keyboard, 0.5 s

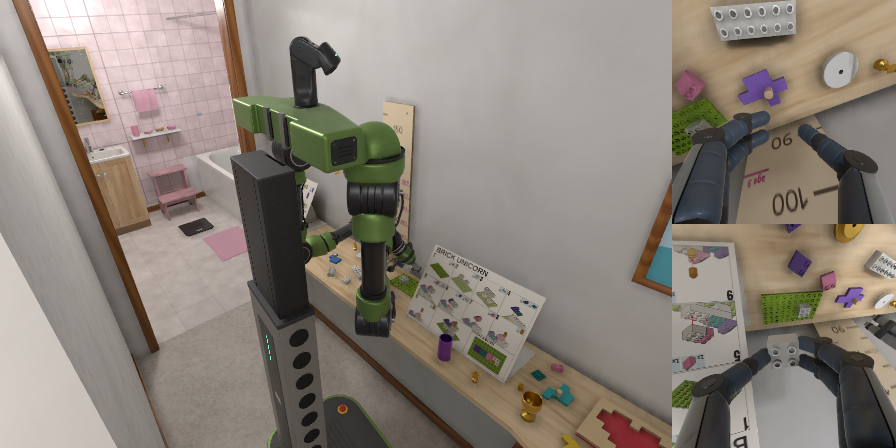R 237 845 1203, 26 82 51, -72 -18 67, 25, tips 0 -21 144, 12 21 146, -12 21 146. L 137 923 1472, 19 97 16, -19 -13 97, 31, tips 0 24 145, 12 -24 147, -12 -24 147. Base. Camera 1893, -2 47 88, 100 5 0

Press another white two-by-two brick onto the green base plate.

R> r1 x15 L> s1 B 11 54 -1.2
